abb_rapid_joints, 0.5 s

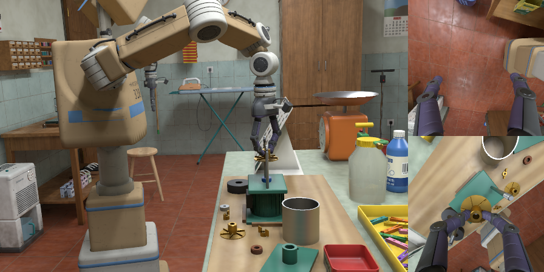R joints 118 28 -125 87 -69 25 -64, 447 -288 207, 0 0 -100, -86 -51 0, 18, tips 0 -17 146, 0 17 147. L joints -40 138 -81 79 49 42 -134, 166 714 232, 0 0 -100, 0 -100 0, 126, tips 0 75 146, 0 -74 147. Torso joints 538. Base. Camera 117 -1365 470, 14 97 -19, 99 -15 -5
T_ROB_R: MoveAbsJ [117.7,28.0,-125.3,86.8,-69.3,24.7,-64.3], vmax, fine, tool0;
T_ROB_R: g_MoveTo 17.5;
T_ROB_R: Set_thumb [0.0,-17.1,146.0];
T_ROB_R: Set_index [0.0,17.0,146.5];
T_ROB_L: MoveAbsJ [-39.9,137.7,-80.8,78.5,49.3,42.0,-133.8], vmax, fine, tool0;
T_ROB_L: g_MoveTo 126.1;
T_ROB_L: Set_thumb [0.0,74.6,146.0];
T_ROB_L: Set_index [0.0,-74.1,146.5];
Set_torso [538.4];
Set_base [0.0,0.0,0.0];

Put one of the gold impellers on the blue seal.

T_ROB_R: MoveAbsJ [112.1,28.0,-127.0,87.0,-64.1,19.9,-62.9], vmax, fine, tool0;
T_ROB_R: g_MoveTo 2.6;
T_ROB_R: Set_thumb [0.0,-3.9,140.5];
T_ROB_R: Set_index [0.0,-2.3,138.1];
T_ROB_L: MoveAbsJ [-40.0,137.7,-80.7,78.6,49.3,42.0,-133.8], vmax, fine, tool0;
Set_base [0.0,-0.1,0.0];
